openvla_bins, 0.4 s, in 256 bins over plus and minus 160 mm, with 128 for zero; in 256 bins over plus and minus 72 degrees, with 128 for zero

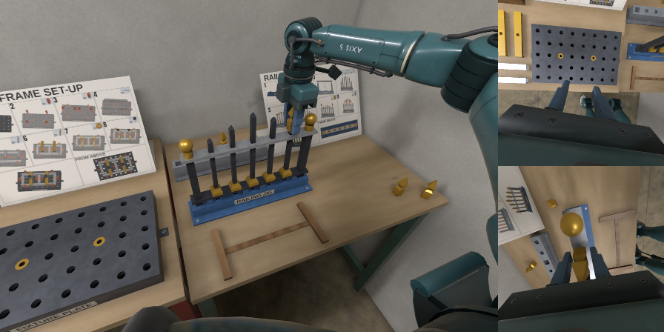R 112 -107 607, 1 74 67, 35 63 -70, 34. L -377 72 274, -7 47 88, 98 -13 14, 43. Base. Head -21 42. Camera 569, 0 -74 -67

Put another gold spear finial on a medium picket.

127 94 98 128 128 128 79 128 128 128 128 128 128 99 128 128 128 128 128
